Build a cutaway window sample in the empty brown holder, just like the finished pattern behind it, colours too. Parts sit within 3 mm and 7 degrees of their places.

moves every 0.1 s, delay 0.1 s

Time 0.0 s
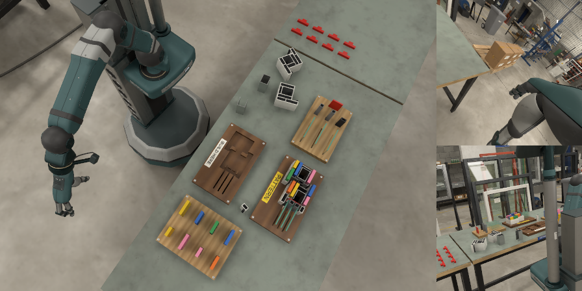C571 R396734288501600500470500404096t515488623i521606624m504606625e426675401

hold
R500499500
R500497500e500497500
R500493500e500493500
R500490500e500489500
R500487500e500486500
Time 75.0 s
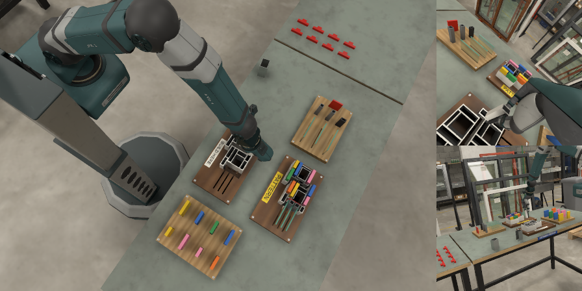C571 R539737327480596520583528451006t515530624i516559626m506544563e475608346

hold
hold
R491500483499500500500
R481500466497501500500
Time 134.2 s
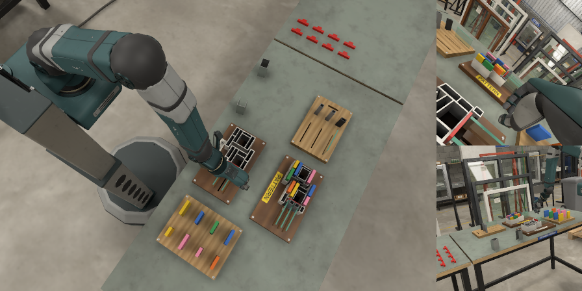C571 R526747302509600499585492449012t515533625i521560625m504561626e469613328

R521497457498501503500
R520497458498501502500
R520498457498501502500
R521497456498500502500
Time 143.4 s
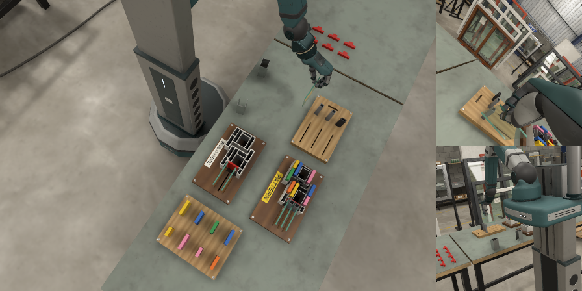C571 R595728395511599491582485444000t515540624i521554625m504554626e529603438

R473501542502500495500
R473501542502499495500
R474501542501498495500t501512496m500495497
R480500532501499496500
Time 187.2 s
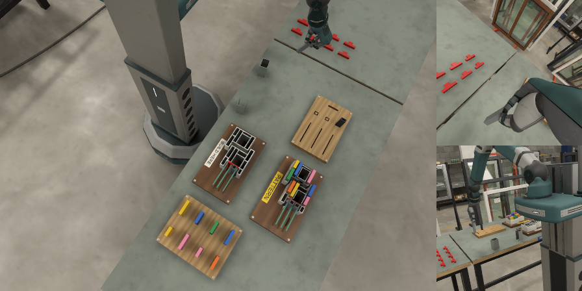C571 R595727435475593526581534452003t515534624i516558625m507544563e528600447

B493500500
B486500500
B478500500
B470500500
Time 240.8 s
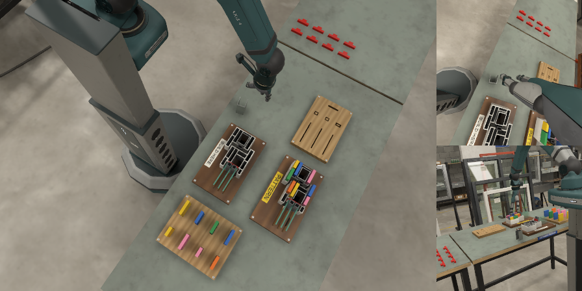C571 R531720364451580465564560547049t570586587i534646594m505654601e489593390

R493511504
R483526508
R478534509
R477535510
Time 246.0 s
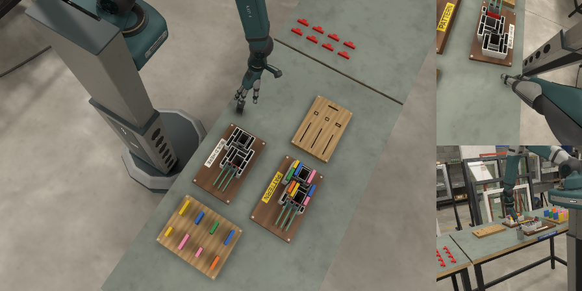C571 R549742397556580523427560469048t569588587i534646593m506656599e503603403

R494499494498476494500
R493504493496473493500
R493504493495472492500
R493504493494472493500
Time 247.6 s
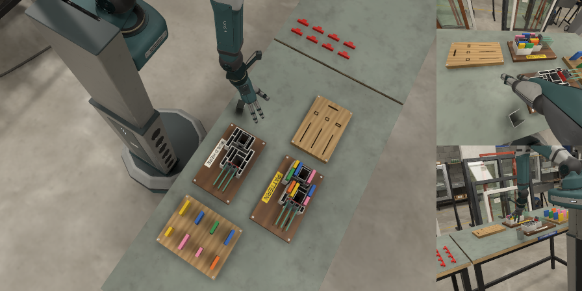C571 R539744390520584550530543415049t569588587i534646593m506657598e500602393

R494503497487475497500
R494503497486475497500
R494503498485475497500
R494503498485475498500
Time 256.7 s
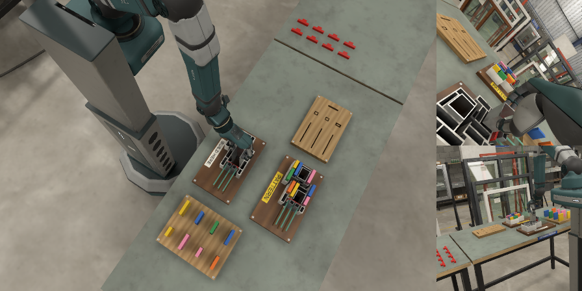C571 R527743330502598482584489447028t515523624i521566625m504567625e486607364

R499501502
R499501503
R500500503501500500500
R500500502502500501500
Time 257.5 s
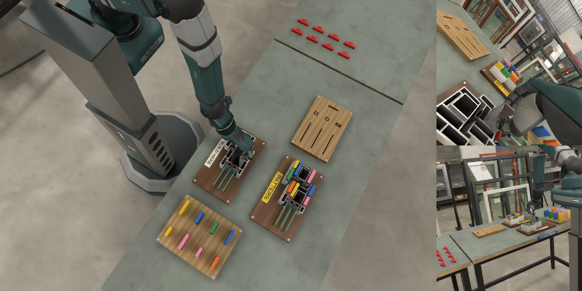C571 R528744330496599489584497446028t515523624i521566625m504567625e486607364

R503503496
R501500499501500502500
hold
R500499500500500500500t502519495i499488497m501494498
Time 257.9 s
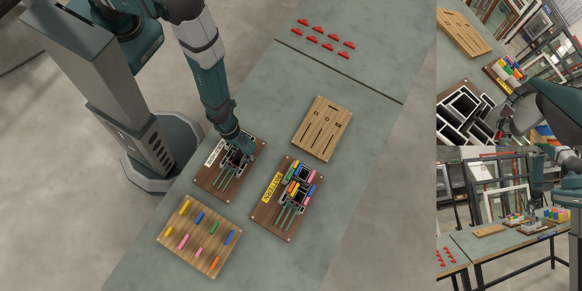C571 R528746329491599493584504446028t515523624i521566625m504567625e486608363

R500500500
R499503499
R499505498
R498507497
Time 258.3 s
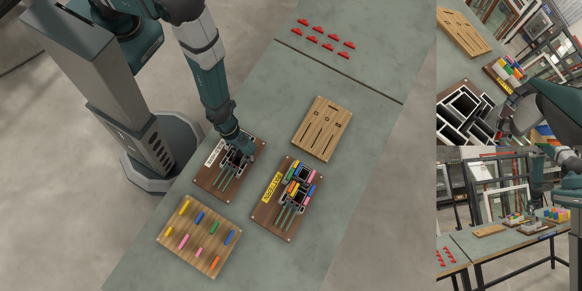C571 R528747329491599493584504445028t515523624i521567625m504567625e486608363

R498508497
R499510498500500500500
R499513499
R499514499
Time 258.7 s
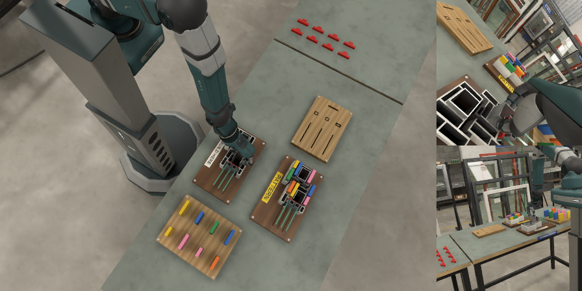C571 R528751328491599493584504445028t515523624i521566625m505567625e488612361

R499514499
R499512500
R499509500
R499505500
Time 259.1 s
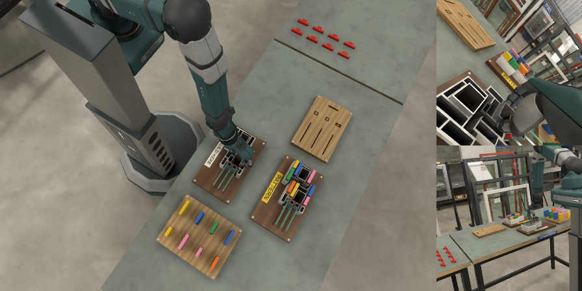C571 R528757328491599493584504445028t515523624i521567625m505567625e490617359

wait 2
Rt501509498i500494499m500497499
Rt500499500i500499500m500499500
Rt500498500i500502500m500502500
Rt500496500i500504500m500504500
Rt500495500i500507500m500506500
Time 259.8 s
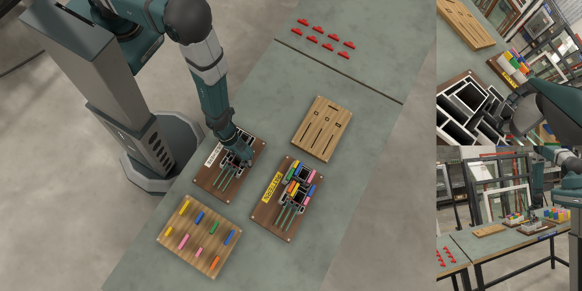C571 R528757328491599493584504445032t515522624i521568626m504569625e490618359

Rt500497500i500507500m500505500
R500500499t500499500i500504500
Rt500501500i500501500
R500496500
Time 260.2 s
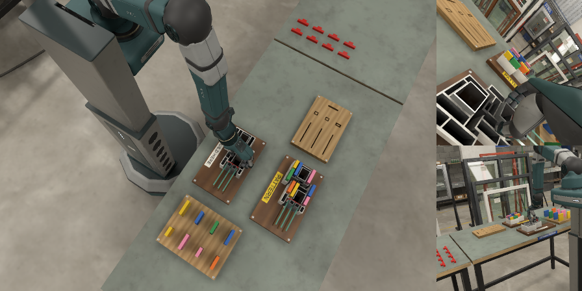C571 R527757328491599493584504445042t515518624i521575626m504575625e490618359

R500490500
R500483500
R500477500
R503474505
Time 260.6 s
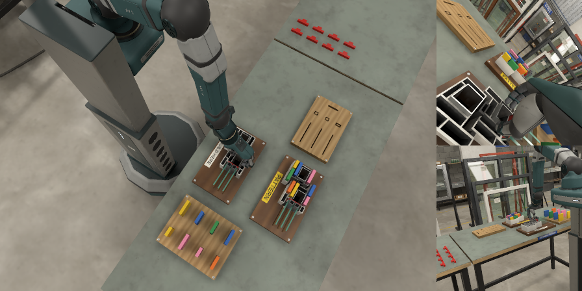C571 R528753328491599493584504445041t515519624i521575626m504575625e489615360

R507475514501500498500
R512481524503500497500
R518492533504500497500
R521499537505499496500
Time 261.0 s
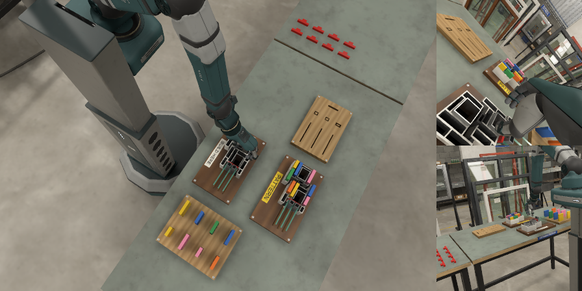C571 R531743334494600495584502445041t515519624i521575626m504575625e487606366

R521502539505500495500
R521502540505500495500
R522502541506499496500
R522501541506499496500
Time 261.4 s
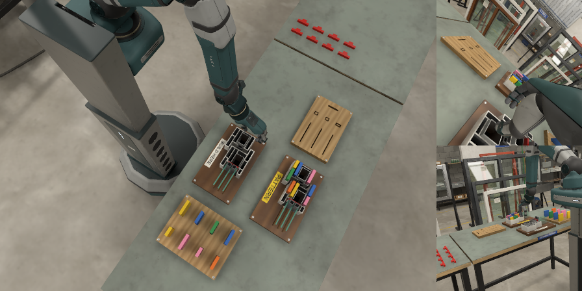C571 R540743350500600502584501446041t515519624i521575626m504575625e493606374

R522501541506499496500
R517501532505500497500
R508500516502500498500
hold
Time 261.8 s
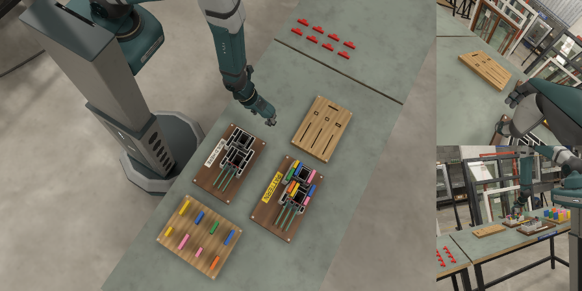C571 R549744366505599510585501447041t515519624i521575626m504575625e498607382

hold
hold
hold
hold
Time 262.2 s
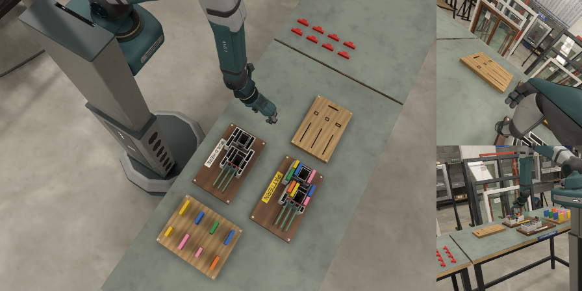C571 R549744367506599510585500447041t515519624i521575626m504575625e498607383

B495500500
B487500500
B478500500
B469500501
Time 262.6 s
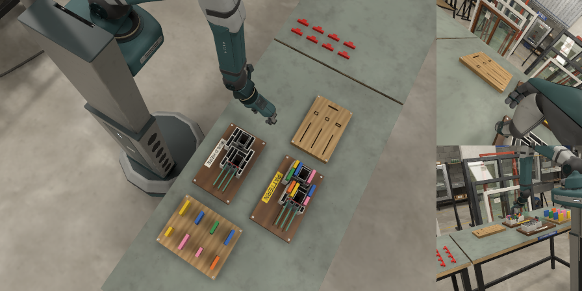C571 R548744365506599510585500447041t515519624i521575626m504575625e497607381

B460500501
B453500501
B447500500
B442500500
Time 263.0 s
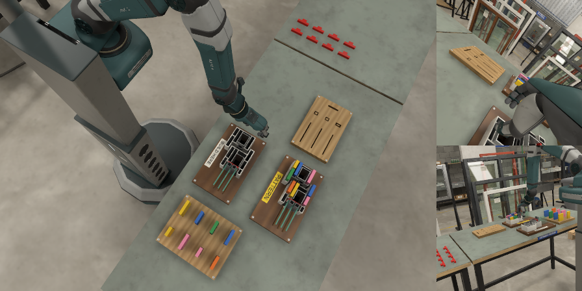C571 R539744351506599510585500447041t515519624i521575626m504575625e488607367

R500500500 B437500501
B434500501
B432500501
B432500501
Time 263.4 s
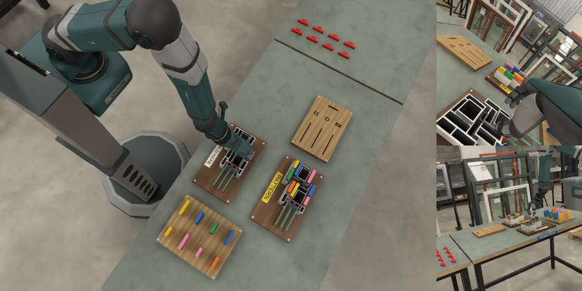C571 R525744328506599510585500447041t515519624i521575626m504575625e474607344

B432500501
B434500501
B437500501
B442500500
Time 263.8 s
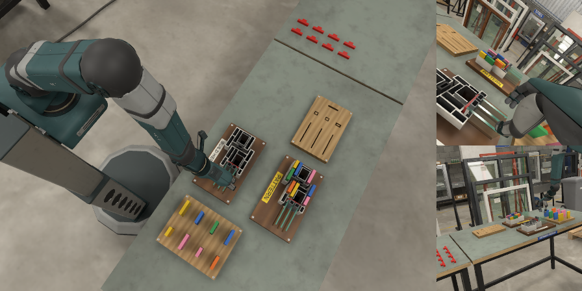C571 R509744303506599510585500448041t515519624i521575626m504575625e458607319

B448500500
B454500500
B461500501
B470500501
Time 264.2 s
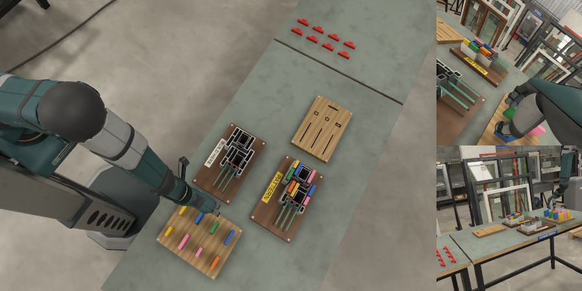C571 R496744281506599510585500448041t515519624i521575626m504575625e444607295

B479500500
B488500500
hold
hold
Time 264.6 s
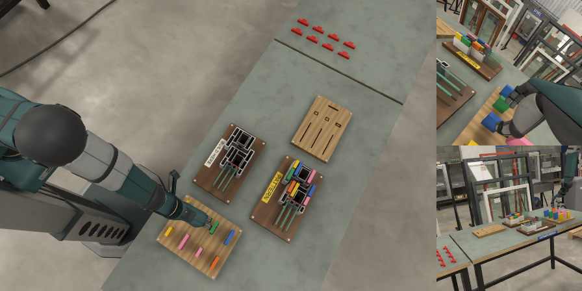C571 R492744275506599510585500448041t515519624i521575626m504575625e441607290

hold
hold
hold
R500511499t500505500i500494500m500495500
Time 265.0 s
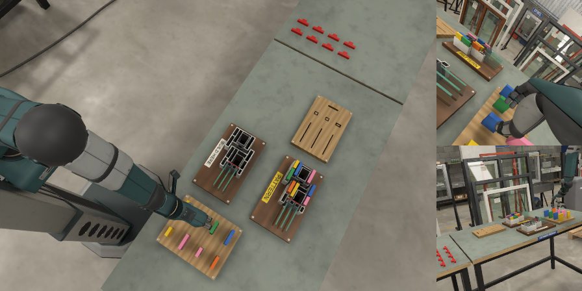C571 R492744275506599510585500448041t515519624i521575626m504575625e441607290

R500521499
R500522499t500505500i500494500m500495500
R500518500m500499500
R500514501t501509498i500493498m500497499
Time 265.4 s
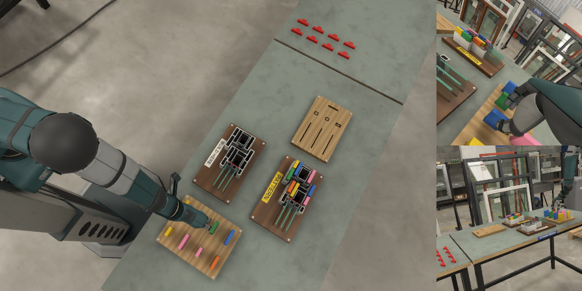C571 R492751274506599510585500448031t515524624i521569626m504570625e444613289

R500510501t500502500i500498500m500499500
R500506501t500499500i500502500
R500502500
Ri500502500
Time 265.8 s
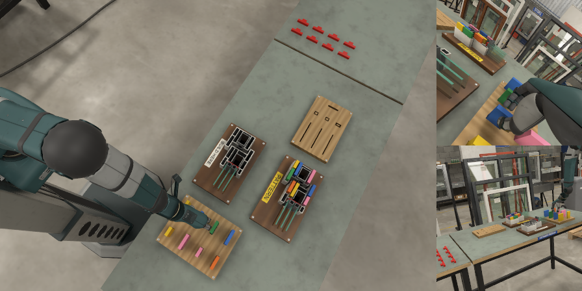C571 R492755275506599510585500448025t516527624i521566625m504569625e446617288

hold
Rt500504500i500495500m500495500
hold
Ri500495500m500495500
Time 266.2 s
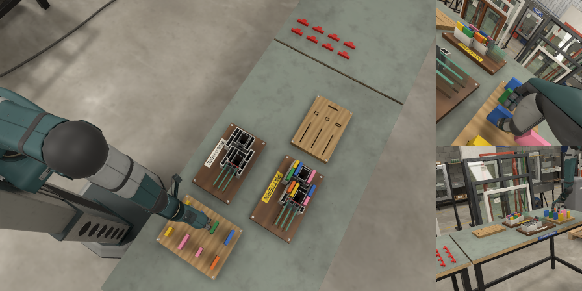C571 R492755275506599510585500448024t515527624i521566625m505566625e446617288

Rt500503500i500495500m500495500
Rt500503500i500495500m500495500
Rt500503500i500495500m500495500
Rt500503500i500495500m500495500
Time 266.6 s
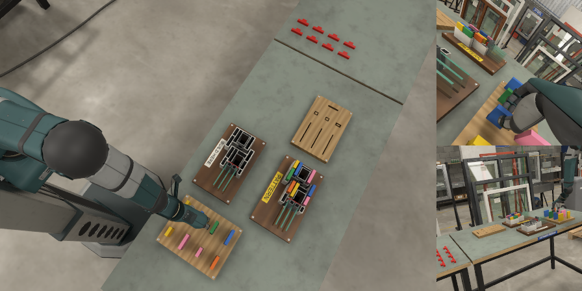C571 R492755275506599510585500448014t516531624i521560625m505560625e446617288

Rt500503500i500495500m500495500
Rt500503501i500494500m500495500
Rt499500500i500499499m500499499
Rt500505498i500497498m500499498
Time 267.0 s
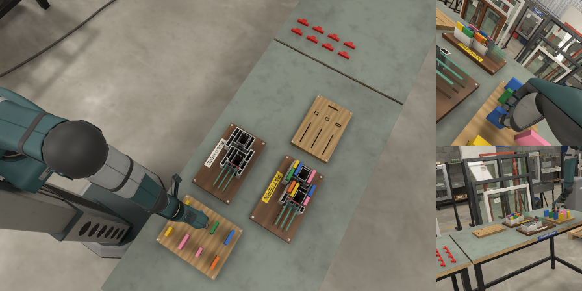C571 R492755275506599510585500448008t515532625i521555626m505555626e446617288

Rt501511496i499495497m500498498
R500499500t501514495i499492497m500496498
R500492500t501512496
R500484500
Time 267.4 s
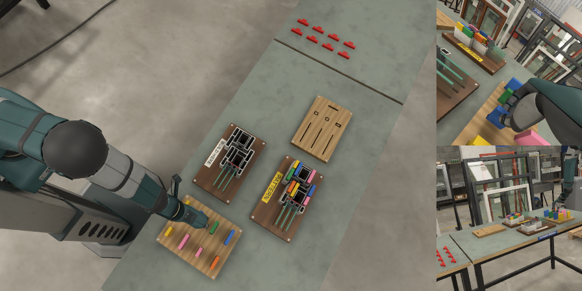C571 R492755275506599510585500448006t515534624i521555625m504556625e446617288

R500477500
R500471500
R500463500
R501459497501501502500
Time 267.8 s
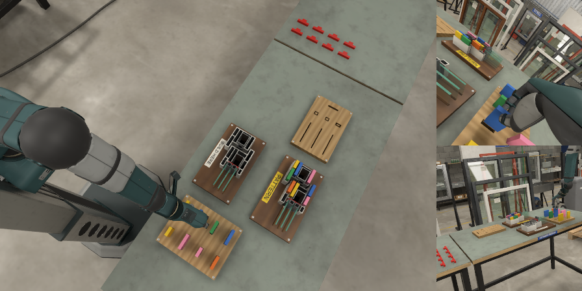C571 R492744274506599510585500448006t515534624i521555625m504556625e442609290

R504466485502501507500
R506478473503501513500
R508488466504501516500
R509494463504500516500
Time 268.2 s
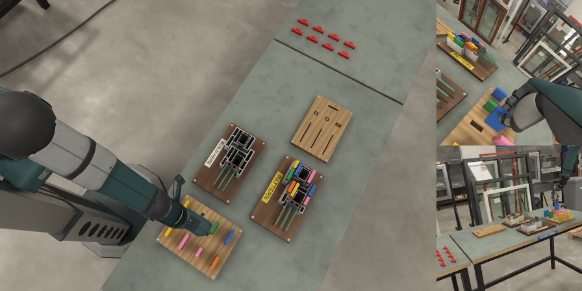C571 R494731267493599514584513447006t515534624i521555625m504556625e433598290

R507497462505500516500
R506498465505500515500
R503499478503500509500
R500500492501500503500
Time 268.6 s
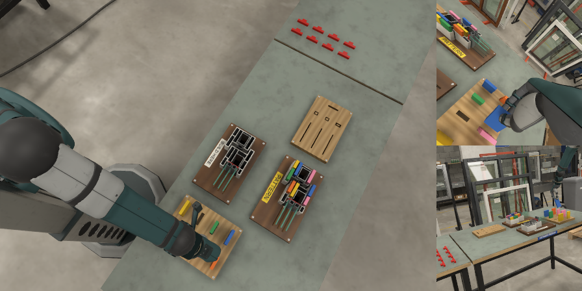C571 R496729252472594521578535448006t515534624i521555625m504556625e435604283

hold
hold
hold
B505500500
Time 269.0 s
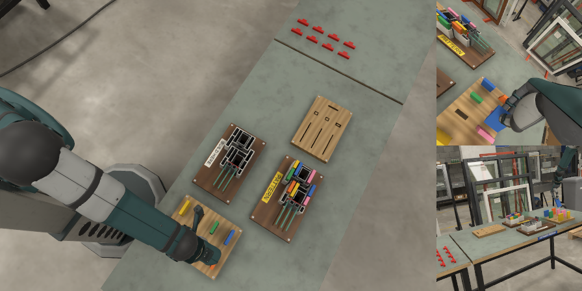C571 R496729251471593521578536449006t515534624i521555625m504556625e435605282

B515500500
B526500499
B536500499
B544500499
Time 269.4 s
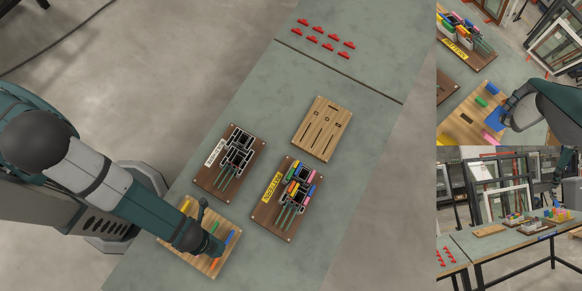C571 R500729258471593521578536449006t515534624i521555625m504556625e438605287

B552500498
B558500498
B562500498
B566500498
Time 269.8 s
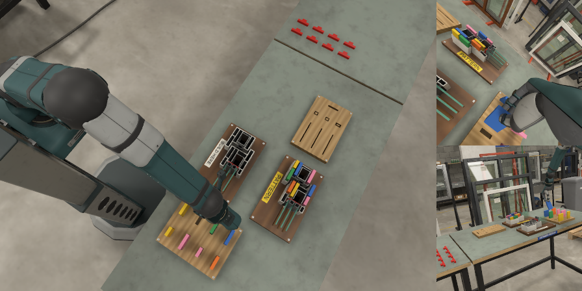C571 R512729278471593521578536448006t515534624i521555625m504556625e450605306

B567500497
B566500497
B564500498
B560500498
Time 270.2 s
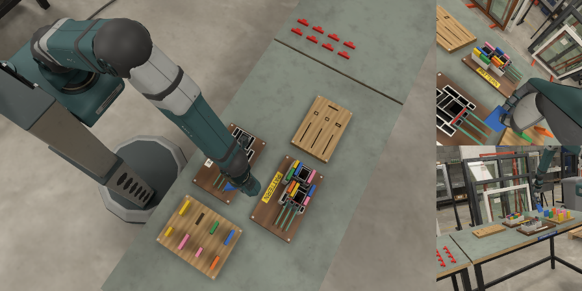C571 R527729302471593522577536448006t515534624i521555625m504556625e465605330

B554500498
B546500498
B538500499
B529500499
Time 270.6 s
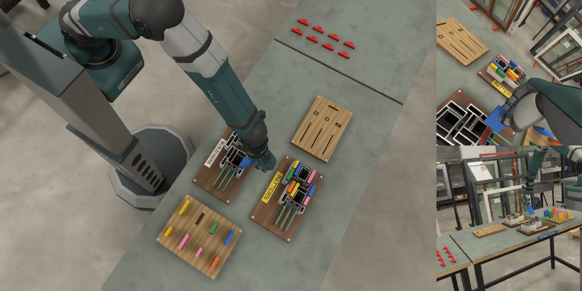C571 R539729320471593522577536447006t515534624i521555625m504556625e477605350

B518500500
B508500500
hold
hold
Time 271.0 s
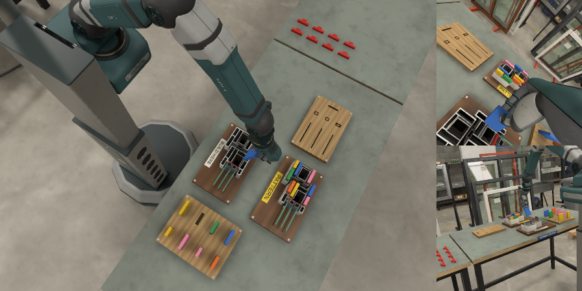C571 R542729325471593522577536447006t515534624i521555625m504556625e482605357

hold
hold
R504501507499500498500
R507503513499499497500
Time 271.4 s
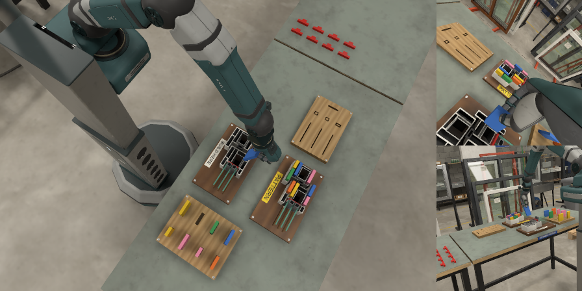C571 R543730326473594521577535447006t515534624i521555625m504556625e482605358

R506508511499499498500
R503513506
R501518502
R500520501
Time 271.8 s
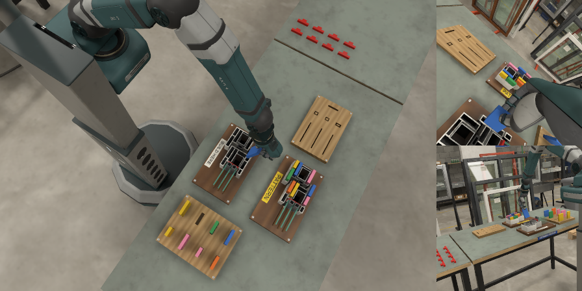C571 R545735329474594521579533448006t515534624i521555625m504556625e485608358

R500518500
R500513500
R500508500
R501504500500500499500
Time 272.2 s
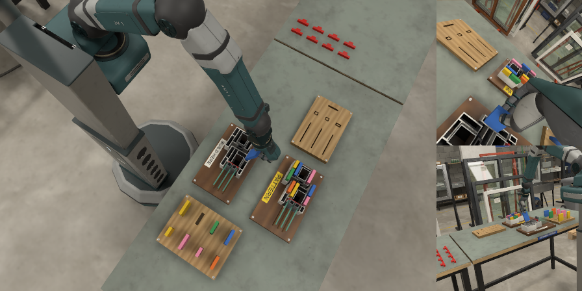C571 R545741329474594521578533448006t515534624i521555625m504556625e487611357

R502501501
R503500501
R503500500
R502501500500500499500
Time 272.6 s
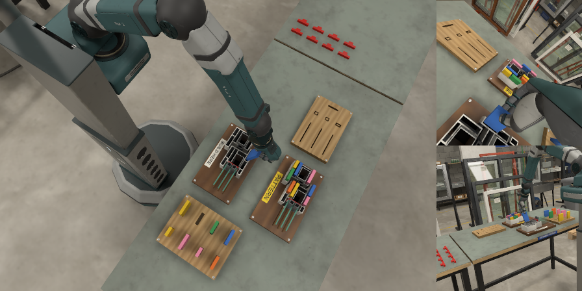C571 R546741330475595521579533447006t515534624i521555625m504556625e487612357

R498500503497499494500
R492499506494499489500
R488500508492499487500
R486502508492498487500
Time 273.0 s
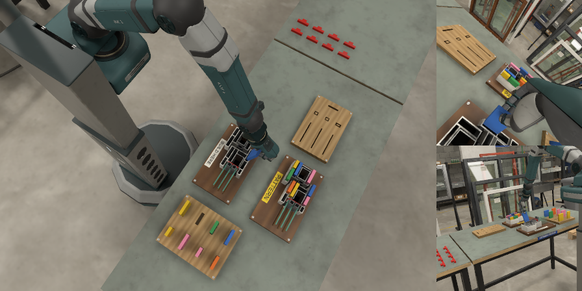C571 R544741331485598514582520446006t515535623i521555625m504556625e486610358

R486504508492498487500
R486506508492498487500
R491505506495499492500
hold
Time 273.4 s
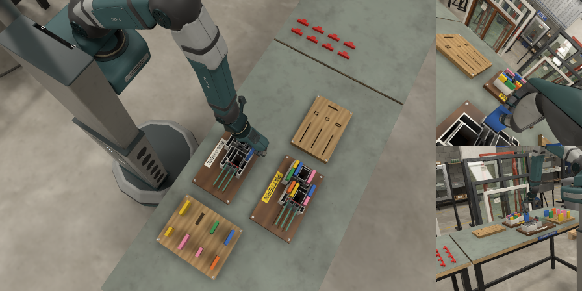C571 R540742333504600502585498448006t515534623i521555625m504556625e485607359

hold
R500503501500500500500
hold
R499502501
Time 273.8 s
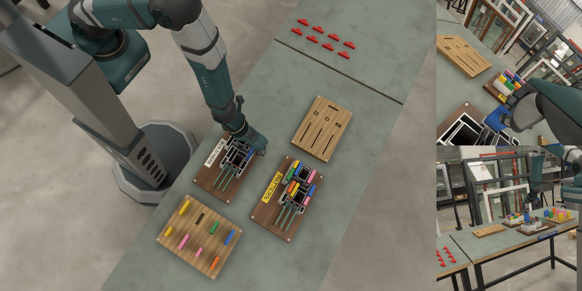C571 R540742333505600501585496448006t515534623i521555625m504556625e485607359

hold
R500497500
R500493500501500501500
R504494498503500506500
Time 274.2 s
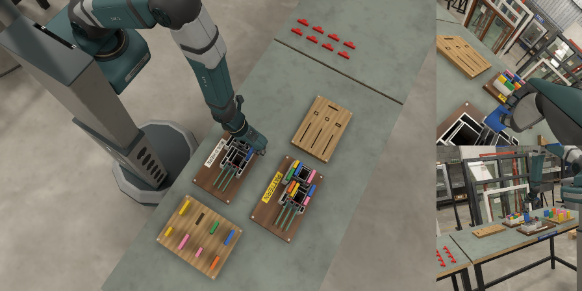C571 R539741334505600501585497448006t515534623i521555625m504556625e485607359

R507498495506500511500
R509501493508501513500
R509502492508501514500
R508502493508501514500
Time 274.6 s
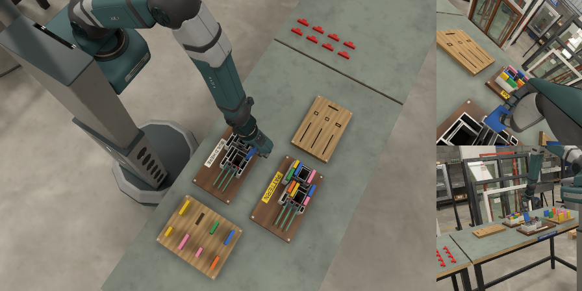C571 R542740332489599511584516447006t515534623i521555625m504556625e484606359

R508502494507501513500
R505501496505501508500
Ri500491497m500497499
R500500500500500500500
